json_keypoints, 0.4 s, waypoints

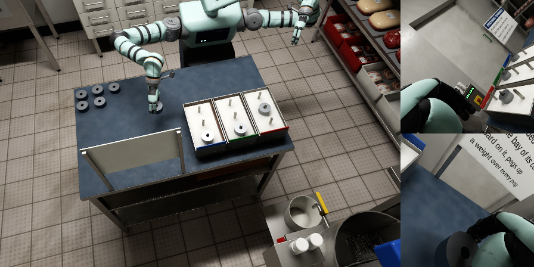R 609 -370 976, -1 0 -100, 93 -37 -1, 47, tips 12 9 105, 18 69 105, 3 68 105. L 471 310 1117, 38 -21 -90, -78 45 -44, 24, tips 12 -21 105, 18 -57 105, 4 -57 105. Base. Camera 1411 -333 2075, -49 10 -87, 20 98 0
{"right": {"points": [609.8, -370.1, 1096.0, 577.8, -357.6, 976.2, 640.1, -382.8, 975.8], "thumb": [12.1, 9.2, 104.6], "index": [17.6, 69.5, 105.4], "middle": [3.3, 68.5, 105.3]}, "left": {"points": [425.7, 335.6, 1225.1, 454.4, 319.9, 1107.7, 488.3, 300.2, 1126.7], "thumb": [12.3, -21.0, 104.7], "index": [17.6, -57.1, 105.3], "middle": [3.6, -57.3, 105.2]}, "base": [0.0, 0.0, 0.000]}

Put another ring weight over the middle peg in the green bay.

{"right": {"points": [684.2, -245.7, 1125.6, 657.2, -247.2, 1005.8, 709.4, -244.1, 1005.4], "thumb": [14.6, 40.2, 97.5], "index": [16.8, 47.8, 101.4], "middle": [3.4, 58.3, 103.1]}, "left": {"points": [425.4, 336.4, 1224.9, 454.2, 320.5, 1107.5, 488.0, 300.7, 1126.6], "thumb": [12.6, -21.7, 105.0], "index": [17.5, -56.9, 105.3], "middle": [3.6, -57.3, 105.1]}, "base": [0.1, 0.1, -0.001]}
